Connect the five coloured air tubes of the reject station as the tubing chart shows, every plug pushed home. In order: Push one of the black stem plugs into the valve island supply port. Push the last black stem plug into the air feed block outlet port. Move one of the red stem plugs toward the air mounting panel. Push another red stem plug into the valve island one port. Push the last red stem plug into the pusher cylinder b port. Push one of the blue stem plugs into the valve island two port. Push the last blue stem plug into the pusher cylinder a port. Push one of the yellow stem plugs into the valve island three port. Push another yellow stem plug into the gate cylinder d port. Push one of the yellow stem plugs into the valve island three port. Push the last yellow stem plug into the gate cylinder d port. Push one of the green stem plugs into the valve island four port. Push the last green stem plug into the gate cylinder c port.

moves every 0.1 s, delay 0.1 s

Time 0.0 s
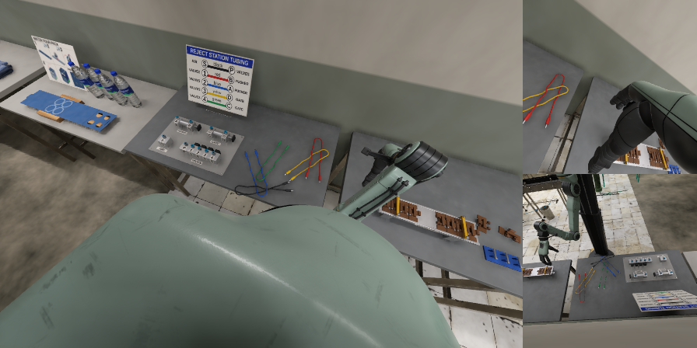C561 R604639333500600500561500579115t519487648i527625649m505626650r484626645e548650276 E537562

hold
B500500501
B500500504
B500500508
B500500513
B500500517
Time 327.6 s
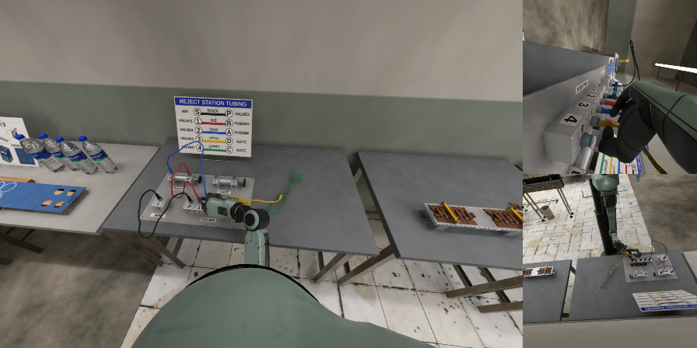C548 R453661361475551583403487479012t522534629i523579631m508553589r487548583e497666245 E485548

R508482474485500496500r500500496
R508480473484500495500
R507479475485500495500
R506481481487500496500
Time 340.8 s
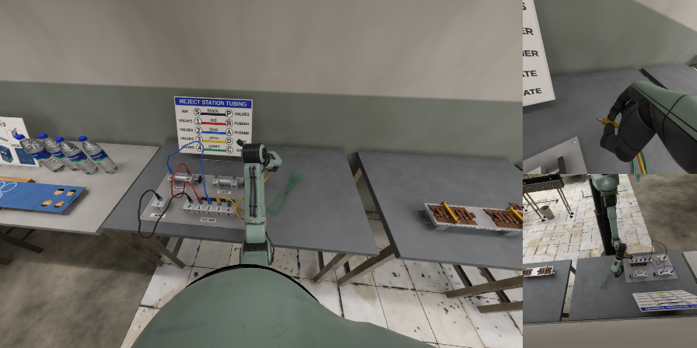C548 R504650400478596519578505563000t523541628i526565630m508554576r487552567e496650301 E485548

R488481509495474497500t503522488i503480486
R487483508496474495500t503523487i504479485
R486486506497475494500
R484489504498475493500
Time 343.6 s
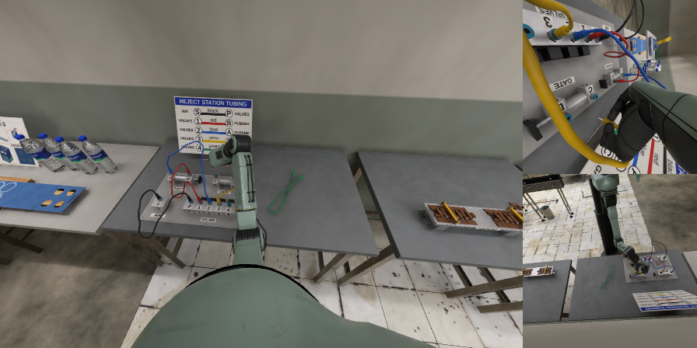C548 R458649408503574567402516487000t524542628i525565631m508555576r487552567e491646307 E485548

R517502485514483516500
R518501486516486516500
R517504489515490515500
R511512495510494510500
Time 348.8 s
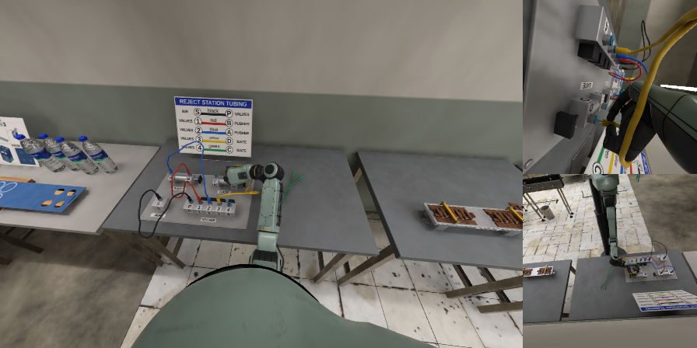C548 R465660402461549578410498457000t518542630i526565632m508555576r487552567e503655292 E485548

Rt508526484i505475481
R500504499i506475481
R500501499
R500497499
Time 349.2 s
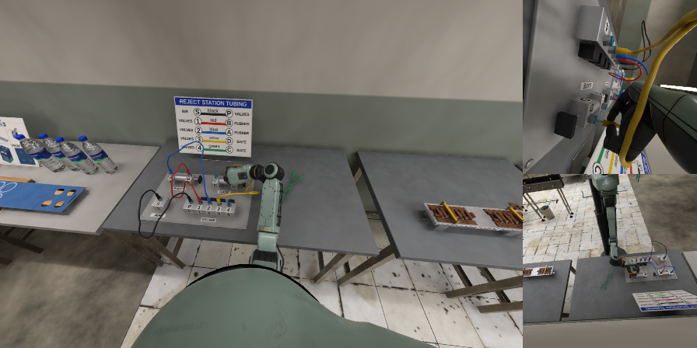C548 R465660402461549578410498457000t518542629i525565632m508555576r487552567e503655292 E485548

R500496499
Rt506523486i505477483
Rt505519490i504481487m500500498r500501499
Rt504515492i503485490r500501498
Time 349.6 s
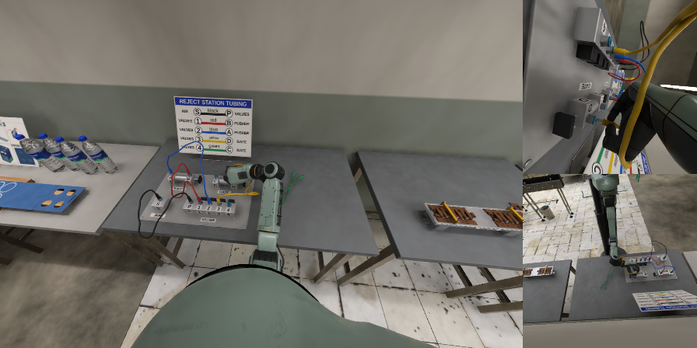C548 R465659401461550578410498457000t519542629i525565632m508555576r487552567e503655292 E485548

Rt504514493i502486491m500500499r500501499
Ri502486491m500500501
R499500502
R497500505r500499501
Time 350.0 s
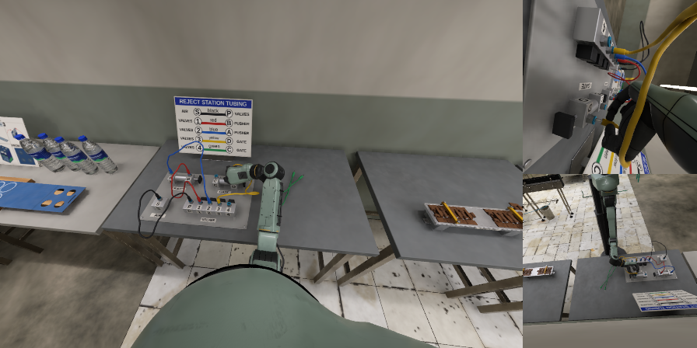C548 R465659401461550578410498457000t520542630i528565632m508555574r487553566e503655292 E485548

R496500505
R498500503
hold
hold
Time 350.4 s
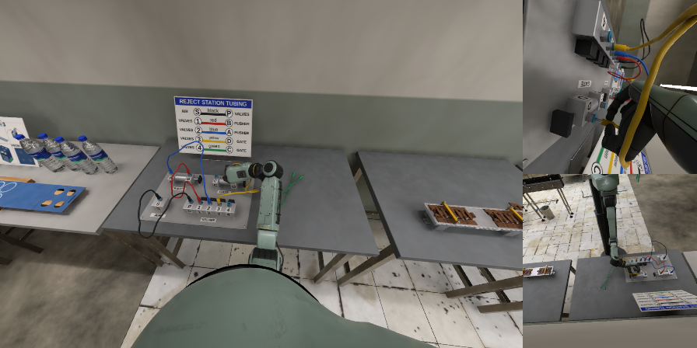C548 R464659403461550578410498457000t520542630i528565632m508555575r487552567e503654293 E485548

R499499500
R498499501
R498501501
R500503500
R500504499
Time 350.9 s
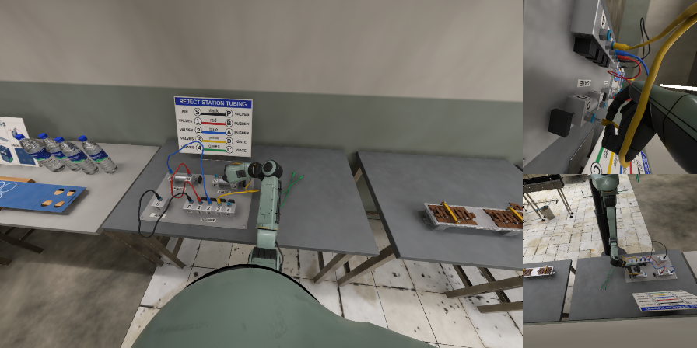C548 R463659403461550578410498457000t520542630i528565632m508555575r487552567e503654294 E485548

R501503499500501502500
R504503497500504508500
R507503494500506512500
R506503494500504509500t504516492i500484490
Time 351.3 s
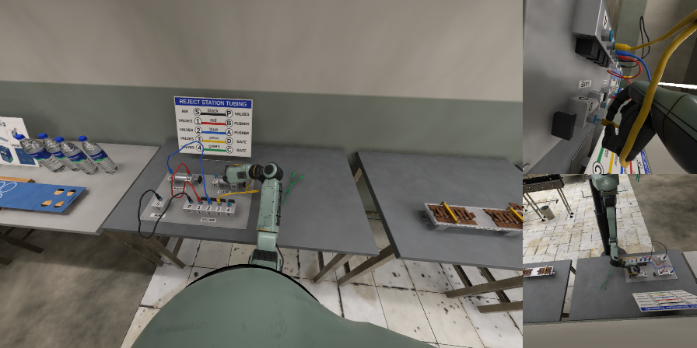C548 R464660403461547579409493459000t520542630i528565632m508555575r487552567e503655291 E485548

Rt505519490i501482488
Rt506521488i502479485
Rt506523486i504477483
Rt507526485i506476482
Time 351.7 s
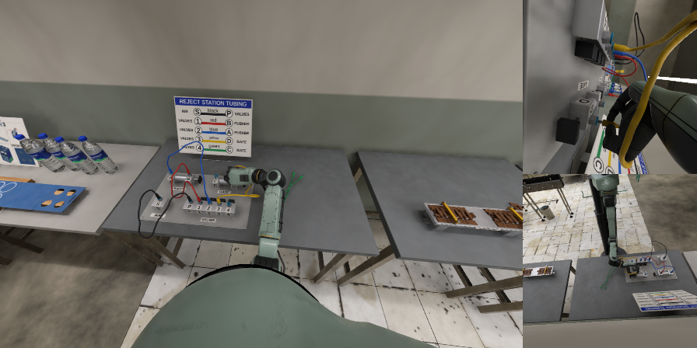C548 R465660402460544580408486462000t519542630i525565633m508555575r487552567e503657288 E485548

hold
Rt507527484i506475481
hold
hold
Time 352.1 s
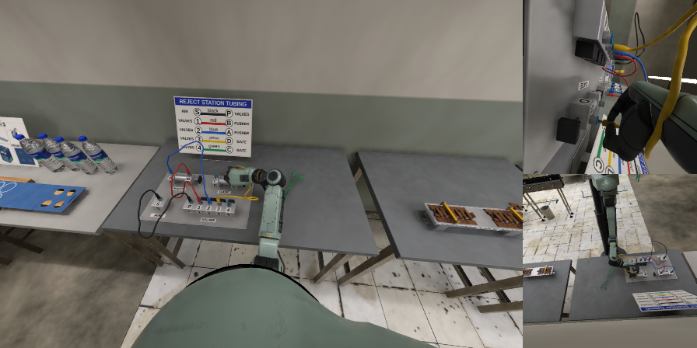C548 R465660402460544580408486462000t519542630i525565633m508555575r487552567e503657288 E485548

R499503498
R498505498
R498508498
R499510498
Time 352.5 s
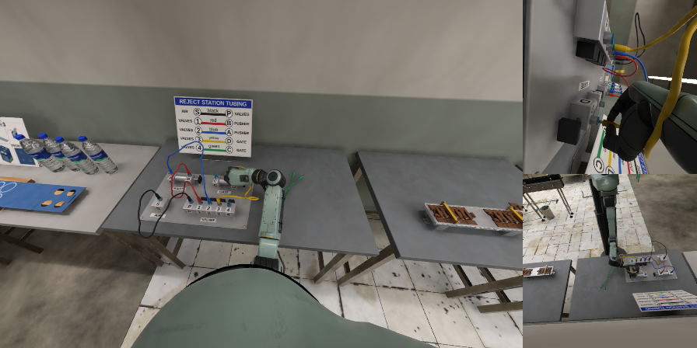C548 R465661402460544581408486462000t519542630i525565633m508555575r487552567e503657287 E485548

R499512498
R499514499
R499513499
hold
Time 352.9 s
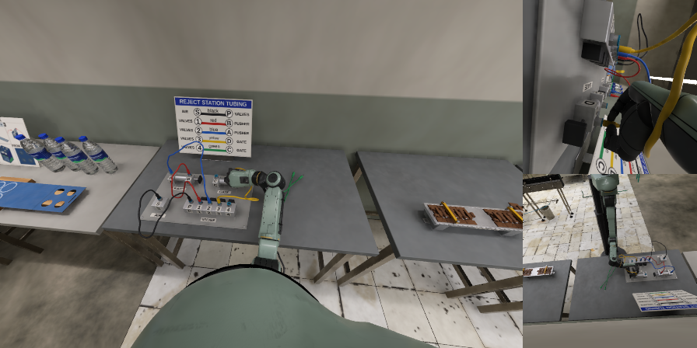C548 R465663402460543581408486462000t517542629i525565633m508555575r487552567e503657287 E485548

R499510499
hold
R499506499
R499501499
R499497499
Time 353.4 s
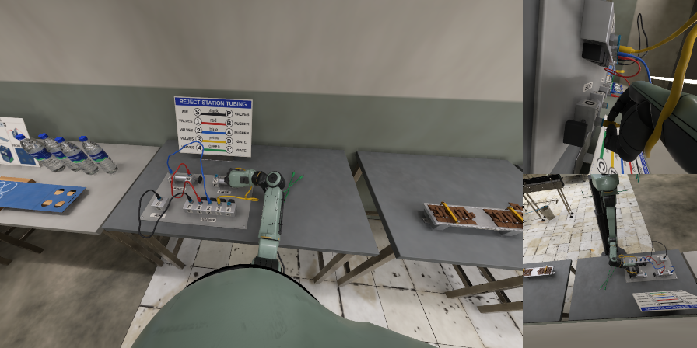C548 R465663402460544581408486462000t517542629i524565633m508555575r487552567e503657287 E485548

R499495499
R499495499
hold
R499496498
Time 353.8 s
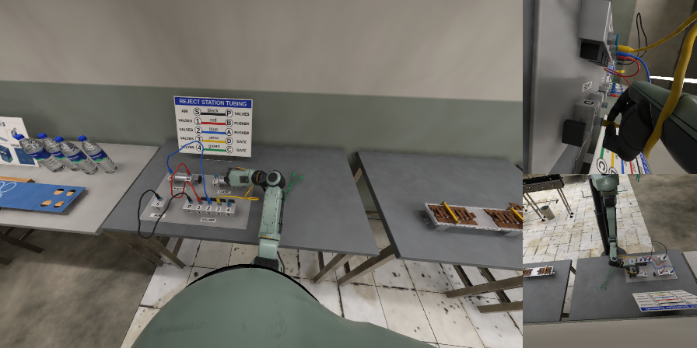C548 R465663401460545580408486462000t519542630i525565633m508555575r487552567e503657287 E485548

hold
Rt505521488i504480486
R499498498t502507497i502493496
R499500498t500499500i499500500
R500500498i499501500
R500498498t500499500i499501500
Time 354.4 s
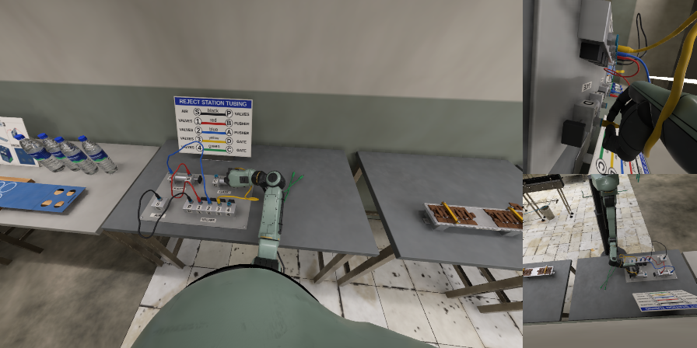C548 R465663401460544580408486462000t519541630i525565633m508555575r487552567e503657287 E485548

R499497496499500500500i500501500
R496497491498498499500t500498499i500503499
R488498482495495497500t501494499i499508499m500499504r500499504
R481500475493492496500t503493499i499511499m500499507r500497507
